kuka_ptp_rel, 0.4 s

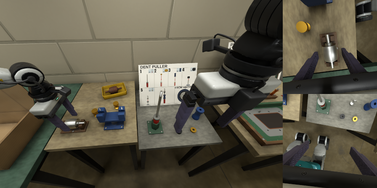R joints 117 56 -83 134 -59 100 -99, 280 -200 214, 0 0 -100, 0 -100 0, 128. L joints 116 56 -125 106 -79 74 132, 446 299 59, 0 0 -100, -100 4 0, 72. Torso joints 321. Base. Camera 152 -10 475, 73 -9 -68, -12 -99 0

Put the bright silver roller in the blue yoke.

L: PTP_REL {A1 -2.50, A2 -0.29, A3 -0.67, A4 -0.15, A5 -1.85, A6 -2.47, A7 0.53}
